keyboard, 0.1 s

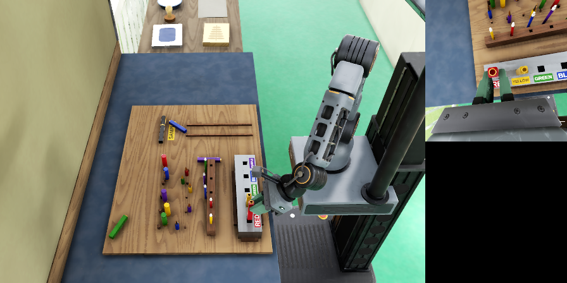R 115 963 644, -68 73 0, 0 1 100, 14. Base. Camera 1088, -1 73 68, 100 1 0

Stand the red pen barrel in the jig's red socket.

> f5 s1 x4
